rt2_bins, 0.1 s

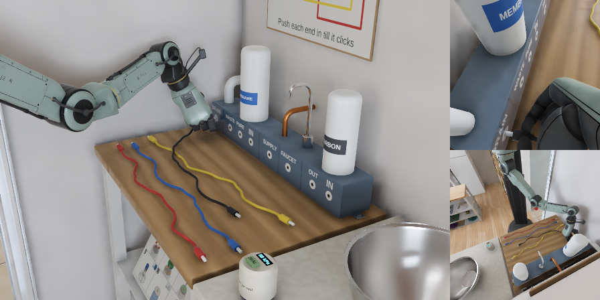R 619 572 892, 27 65 -71, 34 -76 -56, 2, tips 21 39 129, 25 65 132, 8 55 75, -14 52 67. Base. Camera 568 -889 1465, 6 91 -41, 100 -7 0

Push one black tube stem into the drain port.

0 128 128 128 128 128 128 255 128 129 128 128 127 128 128 127 129 128 128 129 128 128 128
